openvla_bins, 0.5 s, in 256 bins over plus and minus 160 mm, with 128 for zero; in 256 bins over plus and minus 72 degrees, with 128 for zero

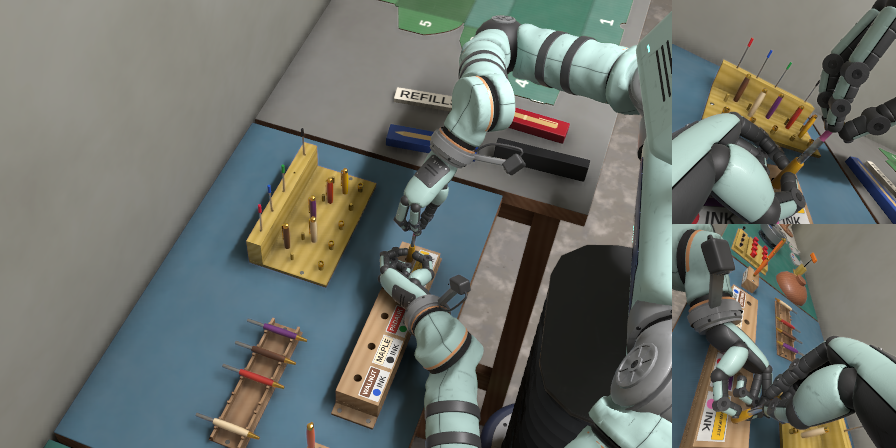R 119 2 1294, -6 64 77, -78 44 -43, 1, tips 13 32 105, 18 45 105, 4 46 106. L 114 41 1350, 31 -59 75, 95 18 -26, 0, tips 14 -30 90, 15 -48 92, 6 -37 54. Base. Camera 1999, 0 -62 -78

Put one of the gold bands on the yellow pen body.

128 132 132 128 128 128 0 128 128 128 128 128 128 128 128 128 128 128 128 128 128 128 0 128 128 128 128 128 128 128 128 128 128 128 128
